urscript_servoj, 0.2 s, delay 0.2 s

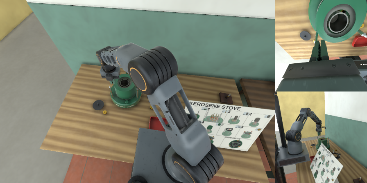R joints -47 43 82 0 55 42, 423 392 225, 0 0 -100, 10 -100 0, 3. Torso joints 587. Base. Head 9 58. Camera 8 177 820, 52 8 -85, 16 -99 0
servoj([-0.8224, 0.7469, 1.4364, 0.0019, 0.9616, 0.7244])
rq_move(246)
set_torso([0.587])
set_base([0.000, 0.000, 0.0000])
set_head([0.1601, 1.0190])

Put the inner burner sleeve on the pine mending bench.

servoj([-0.7023, 0.7393, 1.4980, -0.0033, 0.9093, 0.6075])
rq_move(237)
set_base([0.000, 0.000, 0.0003])
